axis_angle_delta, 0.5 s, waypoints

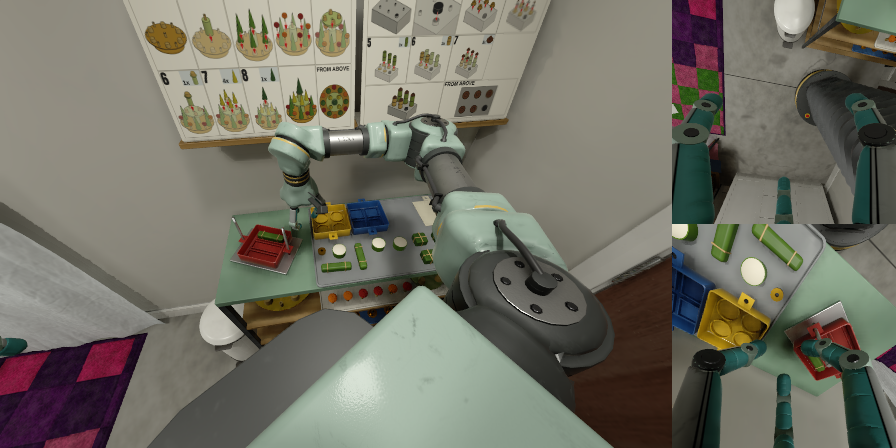R 492 -258 168, 12 -6 -99, 44 90 0, 46, tips 0 -31 146, 27 15 147, -27 15 147. L 369 288 336, 0 0 -100, 19 -98 0, 142, tips 0 82 147, 71 -41 147, -71 -41 147. Base. Head -39 48. Camera 87 -49 633, 52 -42 -74, -63 -78 0

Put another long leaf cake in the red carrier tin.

right position: -14.6 -10.4 -10.6; rotation: 0.93 0.24 -0.27 12.5; gripper: 4.6; thumb: 0.0 0.1 0.0; index: 0.0 0.1 0.0; middle: 0.0 0.0 0.0
left position: 0.0 -0.1 0.0; rotation: 0.64 0.77 -0.01 0.1
base: 0.0 0.0 0.0
